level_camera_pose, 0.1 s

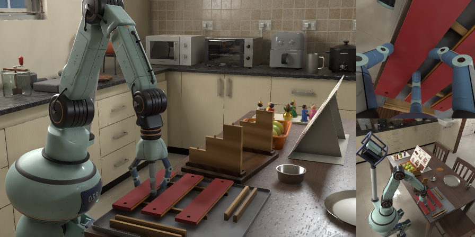R -79 482 1149, 1 100 0, 90 -1 -43, 62, tips 0 -50 146, 28 18 146, -28 18 147. Base. Camera 1261, 0 24 97, 100 1 0
R480621537501600500590499457062t500500500i500500500m500500500 B500500500

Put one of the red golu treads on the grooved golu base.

R482614540501600500590499457049t500511500i504498501m498497500
